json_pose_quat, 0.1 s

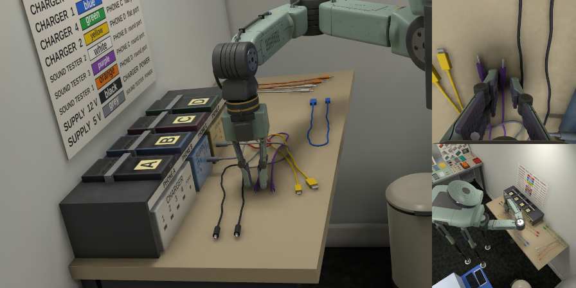R 408 350 821, 0 -1 -100, 63 78 -1, 18. Base. Camera -564 892 1360, 83 -40 -38, -49 -86 -17
{"arm": {"position": [0.408, 0.350, 0.821], "rotation": [0.000, 0.333, 0.943, -0.004], "gripper": 0.018}, "base": [0.000, 0.000, 0.000]}

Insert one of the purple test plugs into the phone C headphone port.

{"arm": {"position": [0.408, 0.350, 0.817], "rotation": [0.000, 0.333, 0.943, -0.003]}}
